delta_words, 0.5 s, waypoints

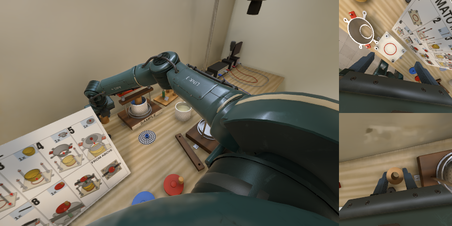R -334 466 483, -26 93 27, 69 -1 72, 39. L -382 228 -35, 1 100 0, 26 0 97, 110. Base. Head -45 42. Camera 546, 0 67 74, 100 0 0

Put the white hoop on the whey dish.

R right 31 up 20 near 37 tipnear 4 ccw 14 tipright 7 close 5 L right 0 B500500500
